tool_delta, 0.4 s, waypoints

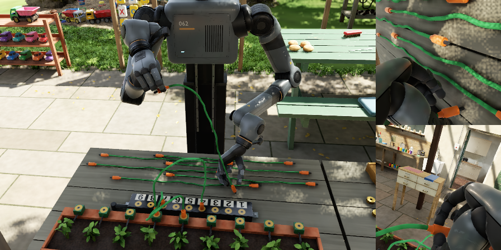R -86 422 794, 40 86 -32, -6 -33 -94, 0, tips 17 34 106, 25 56 108, 6 45 63, -14 43 56. L 134 836 859, 2 62 -78, 89 -36 -27, 30, tips 17 -23 124, 26 -70 124, 6 -70 125, -13 -40 67. Base. Camera 879, -2 56 83, 100 4 0

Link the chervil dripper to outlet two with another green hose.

R500500500500500500499t505513494i499487492m500500500r500500500 L498501510502502499497t500497500i500502500m500503500r500500500 B500500500
